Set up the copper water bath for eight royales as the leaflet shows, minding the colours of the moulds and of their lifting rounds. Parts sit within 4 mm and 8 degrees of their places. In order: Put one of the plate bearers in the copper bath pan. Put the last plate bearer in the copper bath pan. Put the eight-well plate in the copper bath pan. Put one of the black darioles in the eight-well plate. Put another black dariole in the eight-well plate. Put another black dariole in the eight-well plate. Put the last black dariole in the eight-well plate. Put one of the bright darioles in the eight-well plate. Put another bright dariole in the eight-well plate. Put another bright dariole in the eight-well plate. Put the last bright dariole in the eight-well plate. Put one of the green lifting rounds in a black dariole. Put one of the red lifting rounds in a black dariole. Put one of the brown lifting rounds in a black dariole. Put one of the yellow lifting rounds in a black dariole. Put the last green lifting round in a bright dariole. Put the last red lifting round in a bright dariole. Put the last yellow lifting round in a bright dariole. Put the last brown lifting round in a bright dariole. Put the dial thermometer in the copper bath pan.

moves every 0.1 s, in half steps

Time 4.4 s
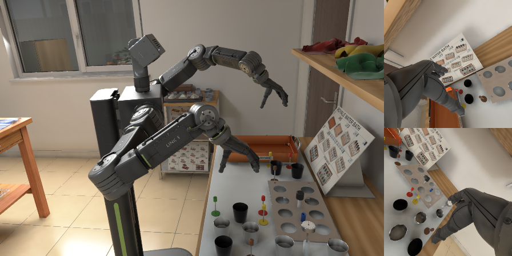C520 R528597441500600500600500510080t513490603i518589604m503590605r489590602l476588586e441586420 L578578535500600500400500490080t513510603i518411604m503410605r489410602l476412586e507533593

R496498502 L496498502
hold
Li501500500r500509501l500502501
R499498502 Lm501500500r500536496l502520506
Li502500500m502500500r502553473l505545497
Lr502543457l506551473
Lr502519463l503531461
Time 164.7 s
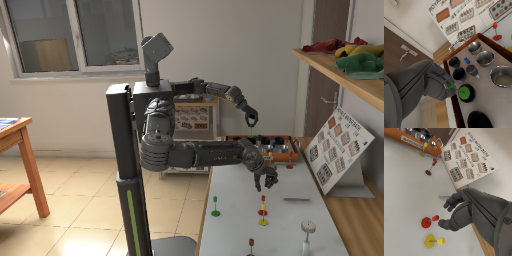C520 R557639479500600500585500553028t513519605i520560605m505560605r492534556l482533550e468581444 L573631625500600500400500497007t514473604i520453606m506454605r492465548l482465544e499586682

hold
hold
R499506502 L499510502
R499518502 L499524502498498499500
R498538503499500502500 L500550500
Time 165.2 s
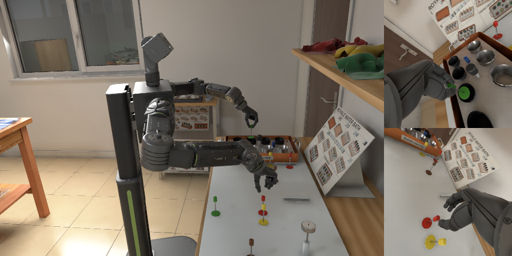C520 R557640480500600500585500553028t513519605i520560605m505560605r492534556l482533550e468581444 L574634625500600499400500497007t514473604i520453606m506454605r492465548l482465544e499587682

R498552503t500505499i500498500m500498500 L500570500497498498500
R498552503t500507499i500496500m500495500 L500574500
R497542501t500506500i500496500 L497564501t500494499i499504499m500502499
R497524501i500496500m500495500 L496544502t500498500i500501500m500501500
Rt500503500i500496500m500495500 L496526502t500501500i500499500m500499500
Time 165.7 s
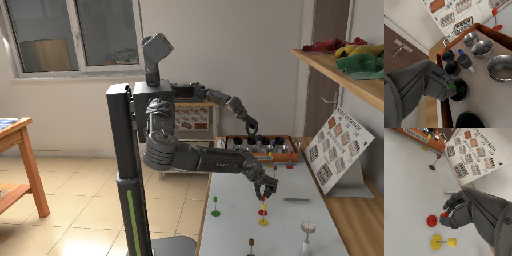C520 R557649480499600500585500553016t513526605i520555605m505554605r492533556l482533550e471581444 L574646625501600498400501496008t513473605i520452606m506453606r492465548l482465544e499593681

Rt500504500i500496500m500495500 L496512502i500499500m500499500
Rt500505500i500496500m500495500 Lt500502500i500498500m500498500
Ri500496500m500495500 Lt500502500i500498500m500497500
Rt500499500i500496500m499500500 L499498502t500505500i500493500m500493500r500500501l500500501
Ri500495500m500501499 L499488502t500507500i500491500m500490500r500500503l500500502
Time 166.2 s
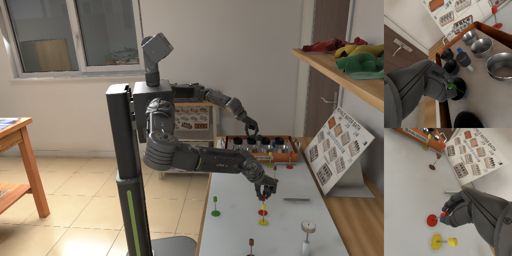C520 R557649480500600500585500553009t513527605i520549605m505550606r492533556l482533550e472581444 L574647625501600498400501496018t513478605i520447606m506448606r492465549l482465544e499594681

Ri500495500 L499472502t500499500i500498500m500497500r500501503l500500503
Ri500495500 L497444505t499502500i500496499m500495500r500500503l500502504e504466505
Rt500506499i499499500m500498500r500500499l501500499 L497422515i500497499r499500503e495458514
Rt501508498i499500499r500500498l501500498 L496420545l501501502e480456525
Rr500500497 L494430580502500501500r500500502l501500501
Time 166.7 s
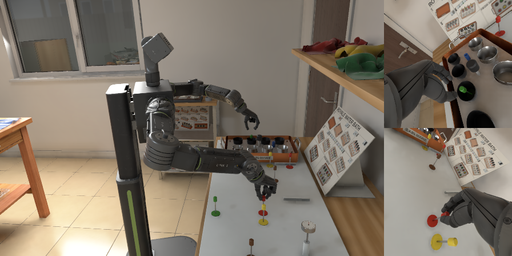C520 R557649480499600500585500553007t513529605i520547605m506551606r492533554l482533549e472581444 L574636629501600498400501496027t513480605i520441605m506441606r491465553l482467549e498589683

Ri500498499m500496499l500500498 L491452613l500500501
Rt500505499i500497499r500500498l500500498 L490470629l500500501
R498496503i499496499r500501498 L492482637502500501500r500501501
R499492502t500506498i499497499l500501498 L492488637
R499480502 L492490630
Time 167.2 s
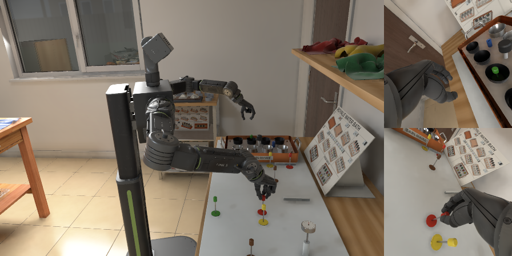C520 R557649480499600500585500553006t513529605i520546605m506550606r492534551l482534546e471581444 L573630654500600499400500496027t512481605i520441605m506441606r492466555l482467550e485585692

R499466502m499496498r500501499 L493492618e449486526
R501440513 L493494592
R504420529 L494494566
R513416562r500500499 L495496535
R521428594t499506498
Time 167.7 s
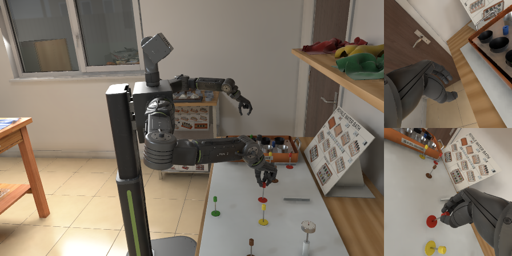C520 R558636486500600500585500553006t513529604i520546605m505550605r492535550l482534546e471580444 L572629670500600499400500496027t512481605i520441605m506441606r492466555l482467550e478583696

R527450620t499507498m500496498l500500499 L498500506
R533466633t499508498m500495498r500500499
R534476639
R532480642r500501499l500500499e615476537 Le503500499
R532482642r500501499e618474546
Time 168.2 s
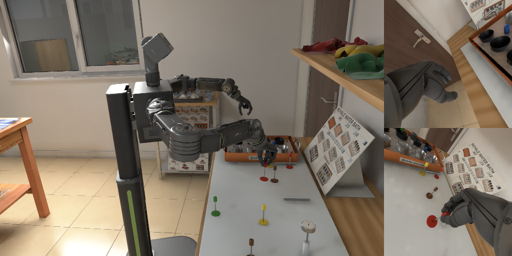C520 R565630512499600500585501553006t513530604i520546605m505550605r492535549l482534544e489577448 L572629670500600500400500496027t512481605i520441605m506441606r492466555l482467550e478583696

R530482641e621470560
R532482642
R532482642
R533480641
R533482641
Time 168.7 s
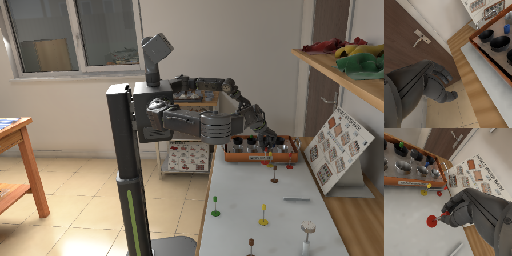C520 R572626541499600499585501553006t513530604i520546605m505550605r492536549l482534544e513572462 L572629670500600500400500496027t512481605i520441605m506441606r492466555l482467550e477583696

R530482641e599480608
R532482642e590478614
R533482641
R533482641m500494497
R531482639
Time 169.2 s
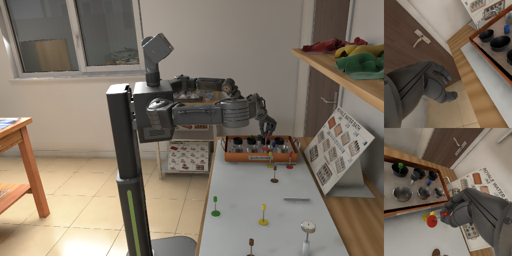C520 R580623569499600499585501553006t513529604i520546605m505550605r492536549l482534544e531568484 L572629670500600500400500496027t512481605i520441605m506441606r492466555l482467550e477583696

R531482639
R531482639e542494637
R534482639
R534482639
R534484639
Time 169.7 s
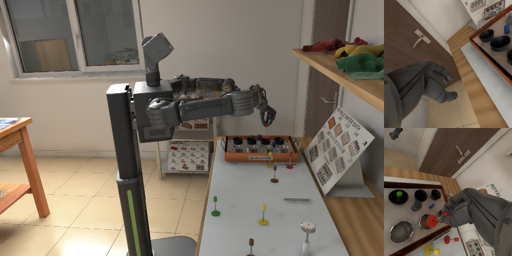C520 R587620598499600499585502553006t513529605i520546605m505550605r492536549l482534544e540567512 L572629670500600500400500496027t512481605i520441605m506441606r492466555l482467550e477583696

R532492638
R531504632
R525536609
R518562580
R511570544e485566565 Le504504498
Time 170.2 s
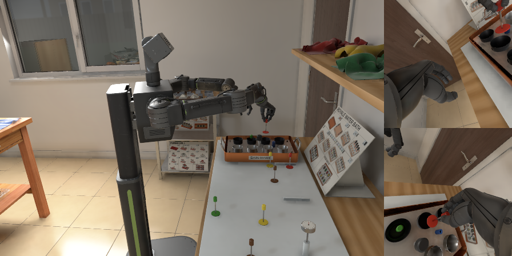C520 R592625621498600499585502553006t513529605i520546605m505550605r492536549l482534544e538573540 L572629671500600499400500496027t512481605i520441605m506441606r492466555l482467550e477583696

R505558518e490562529
R502538501
R501520496501502498500t499506499i500499500m500495498
Rt499505499
Rm500496498r500500501l501500501
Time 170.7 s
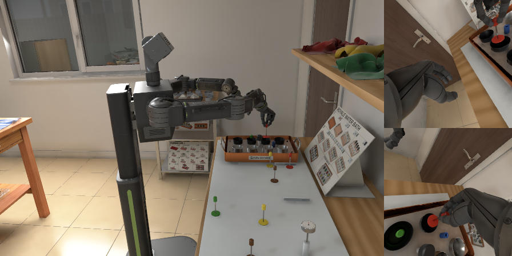C520 R593631623499600500585501552006t512529605i520546605m505550605r492536549l482534544e537581543 L572629670500600500400500496027t512481605i520441605m506441606r492466555l482467550e477583696

hold
Rt499506498r500499501
hold
hold
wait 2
R497498493 L499496494
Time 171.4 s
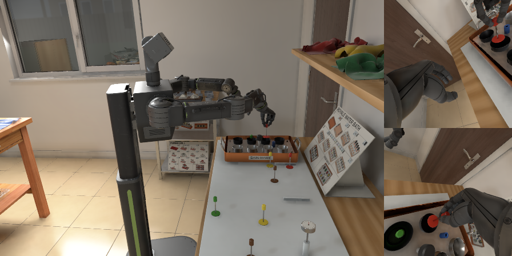C520 R593632623499600500585501552006t512529605i520546605m505550605r492535550l482534545e537581543 L572629670500600499400500496027t512481605i520441605m506441606r492466555l482467550e477583696

L497496493
hold
R497498493
hold
hold
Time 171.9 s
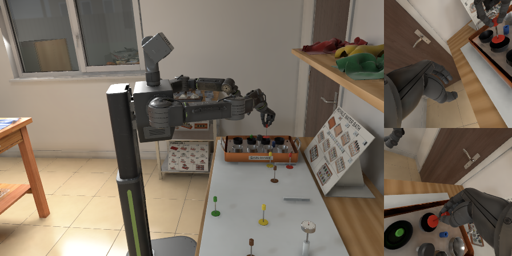C520 R593632622499600500585501552006t512529605i520546605m505550605r492535550l482534545e538581543 L572629670500600499400500496027t512481605i520441605m506441606r492466555l482467550e477583696

hold
R495510497503500499500
R492524497504498501500
R492550497507498500500
R493568500
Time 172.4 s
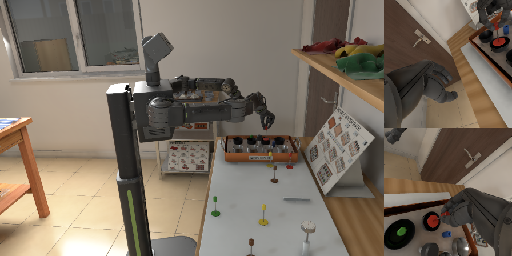C520 R592636622499600502585499553006t512529605i520546605m505550605r492535550l482534545e538583542 L572629670500600499400500496027t512481605i520441605m506441606r492466555l482467550e477583696

R494572498e491556506
R494562498t500504499m500496499e490552510
R497544498t500501500i500499500m500499500 Le503494499
R498526496t500499500i500501500m500501500
R498512496t500499500i500502500
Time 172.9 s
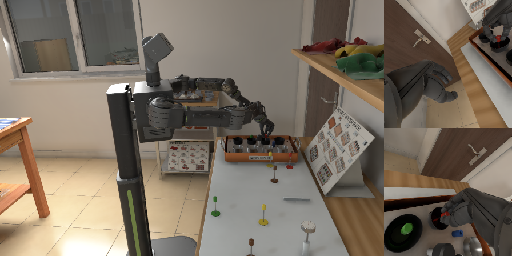C520 R592647622499600503585499553008t512528605i520546605m505552605r492535550l482534545e537592542 L572629670500600500400500496027t512481605i520441605m506441606r492466555l482467550e477583696

Rt500498500i500503500m500502500
Rt500498500i500503500m500503500
R497498498t500495500i500507500m500506500r500500501l500500501
R497486498t500493500i500510500m500507500r500500502l500499502
R498468496t500499500i500504500m500499500r500500503l500498502
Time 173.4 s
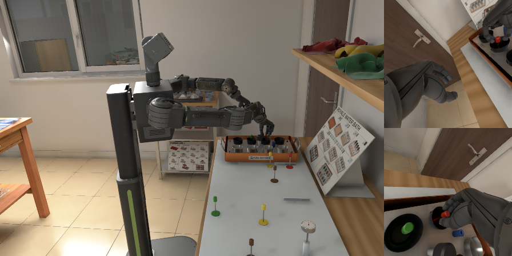C520 R592646622499600503585499553022t512522605i520555605m505558605r492535551l482533546e536592542 L572629670500600500400500496027t512481605i520441605m506441606r492466555l482467550e477582696

R495438489t500496500i500506500m500503500l500499502
R492416476m500502500l500499502
R482420442r500500502
R471442403e523464388
R463468373l500500501e516478359
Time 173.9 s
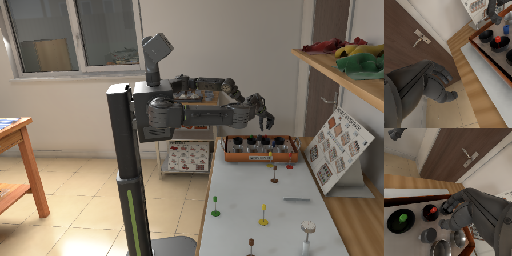C520 R589634613500600503585498553028t512519605i520559605m505560605r492535554l482532549e540586531 L572629670500600499400500496027t512481605i520441605m506441606r492466555l482467550e477582696

R458488358499500502500r500499501e505488354
R456498354e492494352
R456502354l500501501
R456504354 L498500499
R457504353
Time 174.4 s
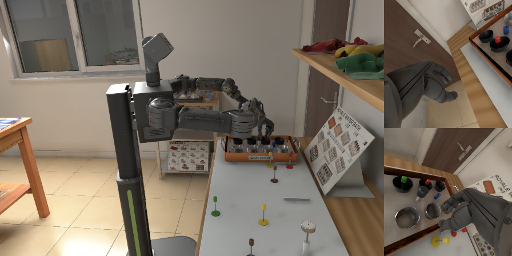C520 R581633585500600503585498553028t512519605i520560605m505560605r492534555l482533550e538584501 L572629670500600499400500496027t512481605i520441605m506441606r492466555l482467550e477583696

R457506353
R457506353
R456506354497500501500e428490374
R456504354
R456504354
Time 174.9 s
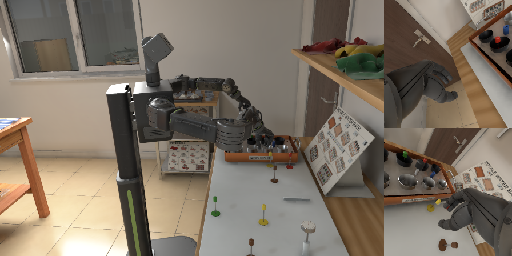C520 R573634556501600503585498553028t512519605i520560605m505560605r492534555l482533550e525583475 L572629670500600499400500496027t512481605i520441605m506441606r492466555l482467550e478583696

R456504354
R456504354
R456504354
R456506354
R458506355
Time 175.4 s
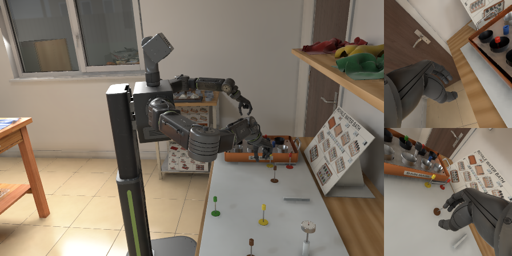C520 R565635527501600502585498553028t512519605i520560605m505560605r492534555l482533550e503582455 L572629670500600499400500496027t512481605i520441605m506441606r492466555l482467550e478583696

R458506355
R458504355497500501500
R458504355
R458504355
R458504355
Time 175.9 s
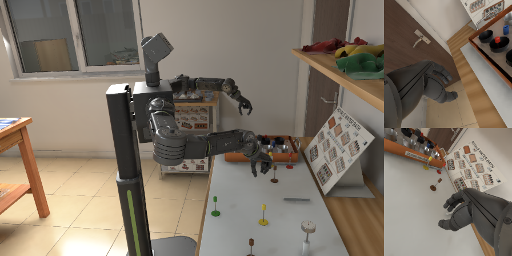C520 R557636498501600502585499553028t512519605i520560605m505560605r492534555l482533550e478578445 L572629670500600500400500496027t512481605i520441605m506441606r492466555l482467550e478583696

R458502355e401490489
R458502358e411494493
R458502358e423500499
R458504358e434502501
R457504357497500501500
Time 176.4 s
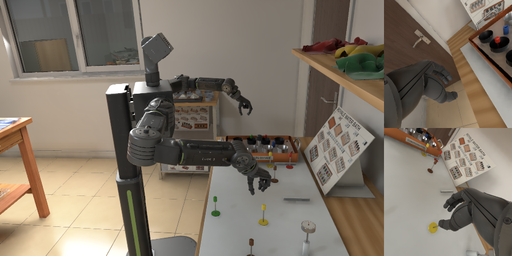C520 R549637469500600502585499553028t512519605i520560605m505560605r492534555l482533550e460577444 L572629670500600500400500496027t512481605i520441605m506441606r492466555l482467550e478583696

R458504358
R458504358
R458504358
R457504360
R458502365
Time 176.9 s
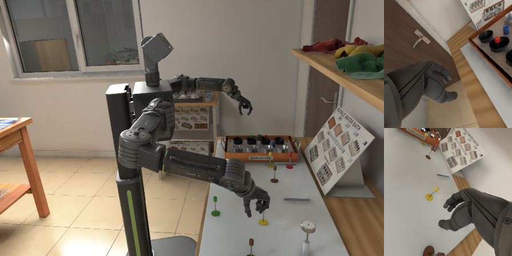C520 R541638441500600501585499553028t512519605i520560605m505560605r492534555l482533550e453578445 L572629669500600500400500496027t512481605i520441605m506441606r492466555l482467550e478583696

R463502376
R470502402
R478500432
R487500462
hold
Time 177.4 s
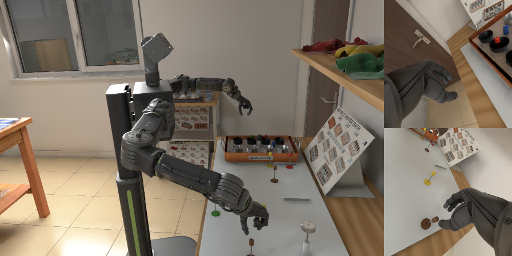C520 R536638424500600501585499553028t512519605i520560605m505560605r492534555l482533550e454579444 L572629669500600500400500496027t512481605i520441605m506441606r492466555l482467550e478583696

hold
hold
hold
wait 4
R499498504
hold
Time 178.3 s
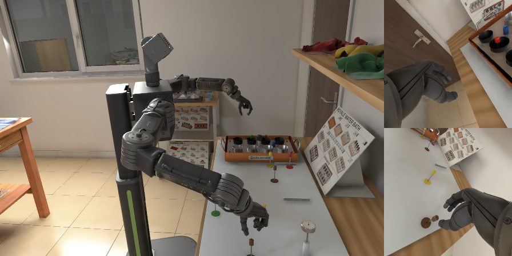C520 R536638424500600500585500553028t512519605i520560605m505560605r492534555l482533550e454579444 L572629669500600500400500496027t512481605i520441605m506441606r492466555l482467550e478583696

hold
R498498503
hold
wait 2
R497508501
R496520502
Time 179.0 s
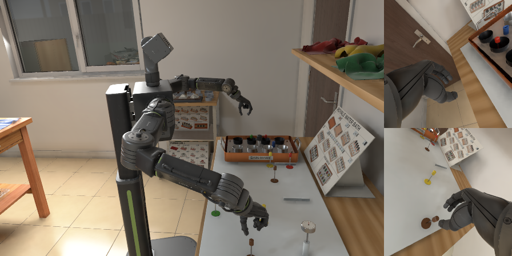C520 R536639425500600500585500553028t512519605i520560605m505560605r492534555l482533550e454579444 L572629669500600500400500496027t512481605i520441605m506441606r492466555l482467550e478583696

R494538501498500499500
R494552501t501505500i500497500m500497500e507516500
R496552499t501507500i500495500m500494500
R497542501t500507500i500495500
R499526502t500506500i500495500m500494500
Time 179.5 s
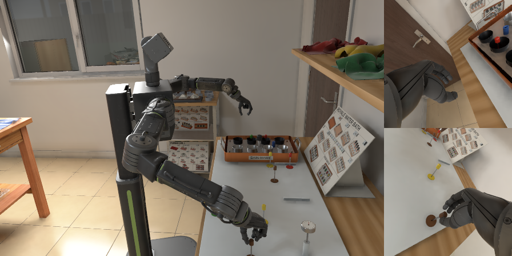C520 R535648424500600500585500553016t513526605i520555605m505554606r492534555l482533550e456582444 L572629669500600500400500496027t512481605i520441605m506441606r492466555l482467550e478583696

Rt500506500i500495500m500494500
Rt500506500i500495500m500494500
Rt500507500i500495500m500494500
R497498501t500501499i500494500m500499499
Rt500507497i499498499m500497498
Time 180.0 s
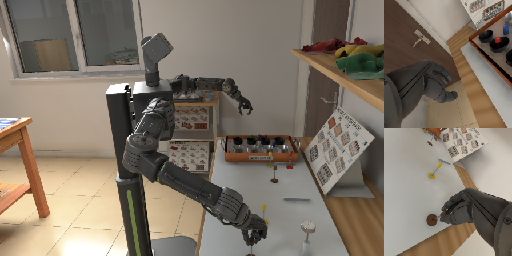C520 R536649425500600500585500553008t512529606i521549606m505550606r492534555l482533550e456582444 L572629669500600500400500496027t512481605i520441605m506441606r492466555l482467550e478583696

Rt501512496i499497498m500495497r500500498l501500498
Rt501511497i499499499
Rt501508498m500496499r500500497l501500498
Ri499497499l500500498
Rr500500498l500500498
Rm500495498
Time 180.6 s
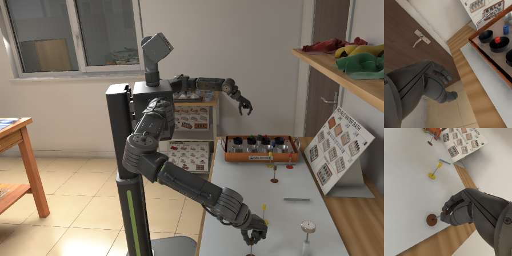C520 R535649424500600500585500553007t513530605i520550606m506550606r492534551l482533547e456582444 L572629669500600500400500496027t512481605i520441605m506441606r492466555l482467550e478583696

hold
Rr499501499l500501499
R499496502
R499490502l500501499
R497480501r500501499
R497466505
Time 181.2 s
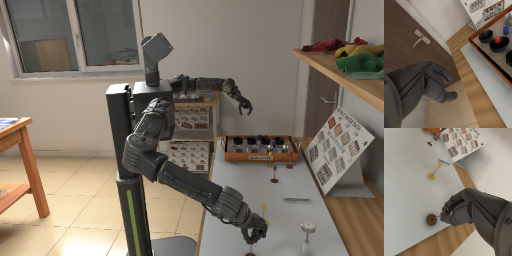C520 R535648424500600500585500553007t513530605i520550606m506550606r491535550l482534545e456582444 L572629669500600500400500496027t512481605i520441605m506441606r492466555l482467550e478583696

R499444519m499495498
R501428542t500508498
R504434575i499496499l500500499
R508452609t500509497r500500499
R510474632
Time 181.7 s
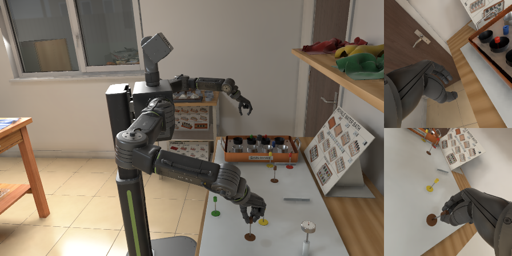C520 R537637437500600499585500553007t513530605i520550606m505550606r492535549l482534545e450579445 L572629669500600500400500496027t512481605i520441605m506441606r492466555l482467550e478583696

R512486643
R511490648i500495498r500501499
R510492649e503486499
R510494649e514492497
R510494649
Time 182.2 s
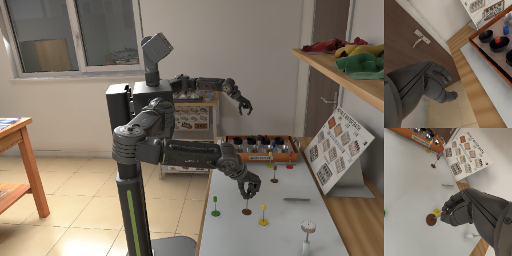C520 R539635466500600499585501553006t513530605i521550605m505550606r492536548l482534544e448575445 L572629669500600500400500496027t512481605i520441605m506441606r492466555l482467550e478583696

R511494648
R511494648
R511494648
R511494648
R511492648
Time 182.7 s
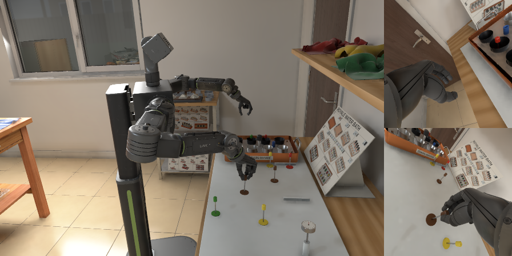C520 R542634495500600499585501553006t513530605i521550605m505550606r492536548l482534544e459574444 L572629670500600500400500496027t512481605i520441605m506441606r492466555l482467550e478583696

R511492648
R511492648
R511494648
R511494645
R510494647e656528555
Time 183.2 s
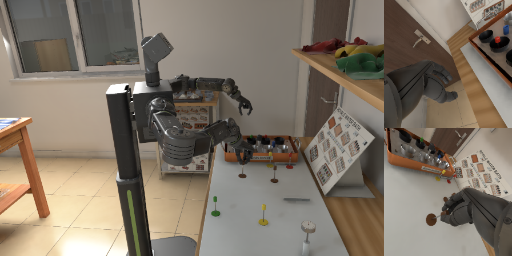C520 R545633524500600499585501553006t513530605i521550605m505550606r492536548l482534544e485580447 L572629670500600500400500496027t512481605i520441605m506441606r492466555l482467550e478583696

R510492647e658524570
R511492645e655522588
R511492645e648520603
R511492645e637518615
R510492647e627512627
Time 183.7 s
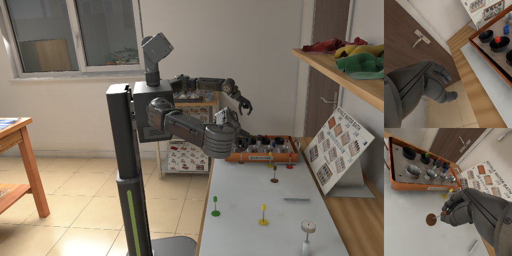C520 R548632554500600499585500553006t513530605i521550605m505550606r492536548l482534544e515584464 L572629670500600500400500496027t512481605i520441605m506441606r492466555l482467550e478582696

R510494647e614494638
R510494647e602464649
R510492647e588440651
R511492645e569426658
R510492642e551440653
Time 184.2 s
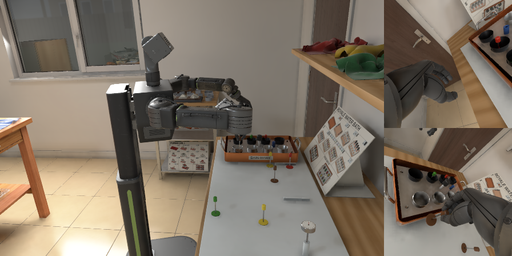C520 R550631584500600499585501553006t513530605i521550605m505550606r492536548l482534544e536577493 L572629670500600500400500496027t512481605i520441605m506441606r492466555l482467550e478582696

R511492640e536464647
R511492640
R512492643
R512492643
R510494635e492506633
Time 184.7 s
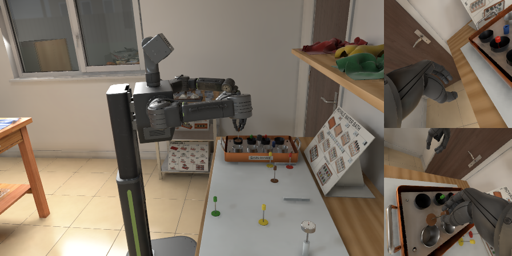C520 R553630613500600499585501553006t513530605i521550605m505550606r492536548l482534544e541574523 L572629670500600500400500496027t512481605i520441605m506441606r492466555l482467550e478583696

R509494622
R507504589
R505512557
R502512526
Rm500494497
